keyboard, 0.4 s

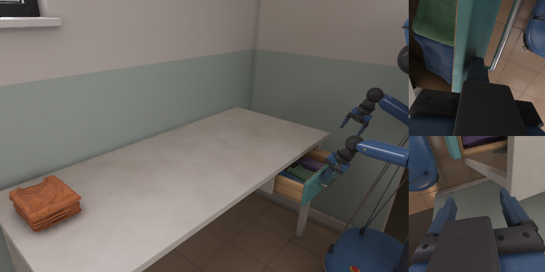R 792 597 1476, -25 94 22, -70 -33 63, 80. L 591 737 1230, -31 91 28, 68 42 -60, 0. Base. Camera 1484, 1 40 92, 100 -2 0

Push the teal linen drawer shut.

L> a32 w28 i3 j4
